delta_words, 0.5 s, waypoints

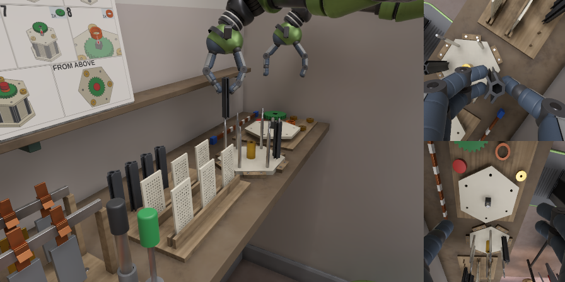R 232 148 981, -7 98 -20, 94 0 -33, 100, tips 0 -59 145, 12 58 147, -12 57 146. L 30 146 738, -1 94 -33, -100 0 3, 14, tips 0 16 145, 12 -16 146, -12 -16 147. Base. Camera 351, -1 36 93, 100 3 0

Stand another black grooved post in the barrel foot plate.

R left 1 up 1 open 1t500501500i500501500m500501500 L down 90 tipleft 1 close 14t500492497i500506498m500507498 B500500500
